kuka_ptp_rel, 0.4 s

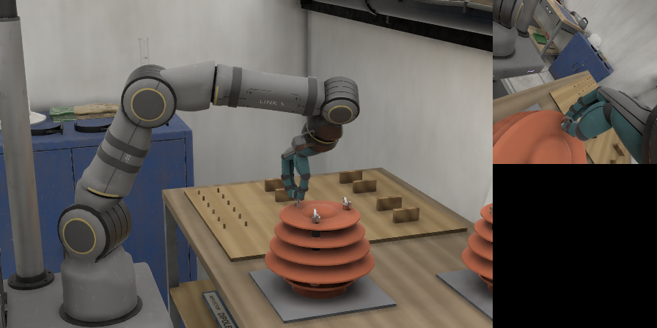R joints 36 19 22 81 25 99 -118, 423 -33 178, 0 0 -100, -26 97 0, 7, tips 12 27 104, 19 45 105, 6 47 105. Torso joints 473. Base. Camera -31 -1295 628, 26 92 -28, 96 -28 -1

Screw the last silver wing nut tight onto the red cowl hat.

PTP_REL {A1 -0.03, A2 0.06, A3 -0.03, A4 0.91, A5 -0.07, A6 -0.88, A7 -0.42}
GRIP(0.0)
